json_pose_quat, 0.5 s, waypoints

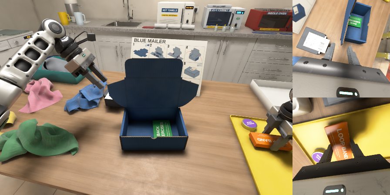R 456 -462 830, 0 0 -100, -99 16 0, 54. L 585 168 1004, 0 -57 -82, -100 0 0, 39. Base. Camera 127 0 1270, 80 0 -59, 0 -100 0
{"right": {"position": [0.456, -0.462, 0.830], "rotation": [0.002, -0.648, 0.762, 0.001], "gripper": 0.054}, "left": {"position": [0.585, 0.168, 1.004], "rotation": [0.212, 0.674, -0.674, 0.213], "gripper": 0.039}, "base": [0.000, 0.000, 0.000]}

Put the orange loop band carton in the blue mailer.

{"right": {"position": [0.456, -0.462, 0.860], "rotation": [0.001, -0.651, 0.759, 0.001], "gripper": 0.050}, "left": {"position": [0.584, 0.168, 1.004]}, "base": [-0.001, 0.000, 0.000]}
